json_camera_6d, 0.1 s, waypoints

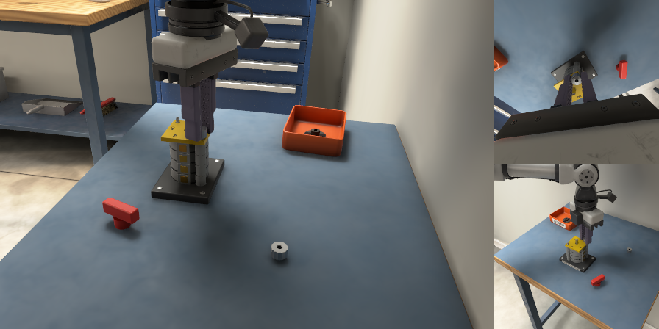R -62 -49 534, -3 87 49, -48 42 -77, 18. Camera 322, 3 -87 -49
{"arm": {"position": [-0.062, -0.049, 0.534], "rotation": [0.876, 0.262, -0.404, -0.481, 0.420, -0.770], "gripper": 0.018}}

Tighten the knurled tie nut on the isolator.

{"arm": {"position": [-0.062, -0.049, 0.534], "rotation": [0.511, 0.439, -0.739, -0.859, 0.229, -0.458], "gripper": 0.000}}
